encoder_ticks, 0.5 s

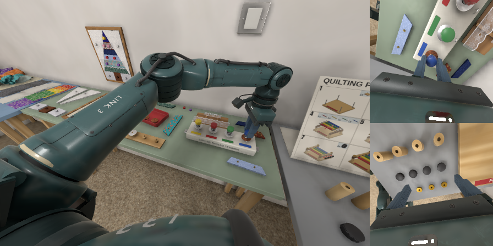R joints 25 115 -22 112 112 -86 11, 314 -475 141, 0 0 -100, 0 -100 0, 110. L joints 103 -7 -104 55 110 -85 166, 514 -78 82, 0 0 -100, 96 27 0, 26. Torso joints 248. Base. Head 21 40. Camera 109 30 406, 72 27 -64, 35 -94 0
2328,3351,1800,3318,3326,1066,2175,110,3222,1969,869,2679,3294,1079,3932,26,248,0,0,2048,2282,2498

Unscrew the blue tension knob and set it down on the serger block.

2328,3351,1800,3318,3327,1066,2174,110,3206,1972,899,2679,3262,1063,3684,41,248,0,0,2048,2282,2497
